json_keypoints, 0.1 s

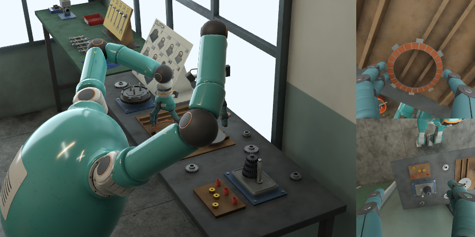R 398 -187 360, 0 0 -100, 0 100 0, 126, tips 0 -75 146, 12 74 147, -12 74 147. L 396 311 36, 1 0 -100, 54 -84 0, 112, tips 0 66 146, 12 -67 146, -12 -60 148. Base. Camera -108 -1412 1070, 27 83 -49, 94 -33 -4
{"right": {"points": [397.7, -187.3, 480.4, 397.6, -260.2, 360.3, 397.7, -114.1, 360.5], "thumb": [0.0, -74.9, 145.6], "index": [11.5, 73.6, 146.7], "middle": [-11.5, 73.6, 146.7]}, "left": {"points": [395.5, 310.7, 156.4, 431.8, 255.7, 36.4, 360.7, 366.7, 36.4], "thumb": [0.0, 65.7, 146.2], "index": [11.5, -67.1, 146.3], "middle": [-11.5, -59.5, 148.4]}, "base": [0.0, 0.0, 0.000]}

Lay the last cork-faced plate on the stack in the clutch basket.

{"right": {"points": [397.6, -187.3, 480.5, 397.4, -260.2, 360.4, 397.5, -114.1, 360.6]}, "left": {"points": [394.2, 322.7, 184.4, 427.0, 274.2, 64.4, 363.0, 372.1, 64.4], "thumb": [0.0, 58.3, 147.6], "index": [11.5, -55.9, 148.5], "middle": [-11.5, -57.5, 148.4]}, "base": [-0.1, 0.1, 0.000]}
